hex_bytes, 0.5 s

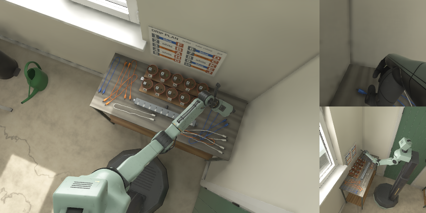R 412 1423 363, 23 93 30, 79 0 -61, 12, tips 22 34 129, 24 79 131, 8 52 90, -13 48 80. Base. Camera 1519, 0 97 24, 100 0 0

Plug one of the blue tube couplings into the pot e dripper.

728800A21800800800E45800800800800800800800800800800800800800800800
